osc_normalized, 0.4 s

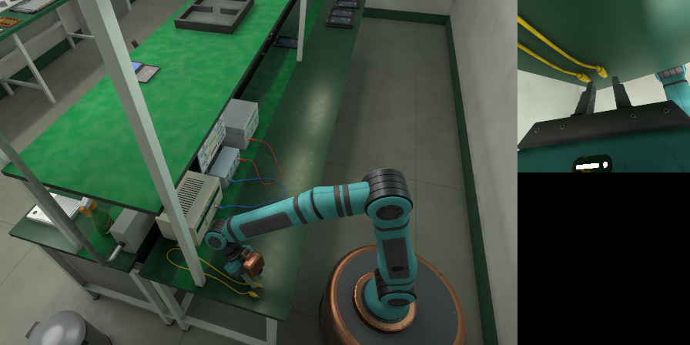R 607 -25 38, -49 48 -73, -70 -72 0, 30. Camera 628 471 1177, -6 -66 -75, -99 12 -3

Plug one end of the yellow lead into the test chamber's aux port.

[0.000, 0.003, -0.087, 0.022, 0.024, 0.010, 0.45]
